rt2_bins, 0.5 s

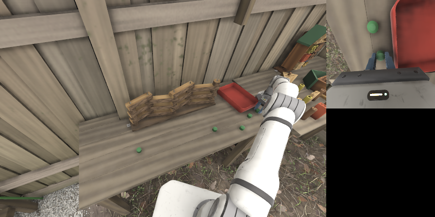R 757 -272 25, 0 0 -100, 79 61 0, 25. Base. Head 16 48. Camera 0 171 713, 64 18 -74, 27 -96 0

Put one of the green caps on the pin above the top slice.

0 128 153 198 128 128 128 225 128 128 128 128 128
